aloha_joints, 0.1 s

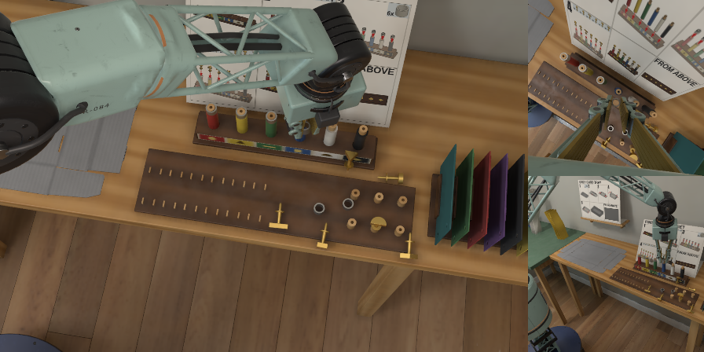R joints 42 45 82 9 51 99, 731 -569 153, 10 7 -99, 56 -83 -1, 19. Torso joints 148. Base. Camera 216 -661 1278, 33 11 -94, 31 -95 0
[0.727, 0.792, 1.437, 0.156, 0.895, 1.721, 0.11, 0.148, 0.000, 0.000, 0.000]

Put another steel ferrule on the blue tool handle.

[0.722, 0.804, 1.424, 0.222, 0.893, 1.614, 0.00, 0.148, 0.000, 0.000, 0.000]
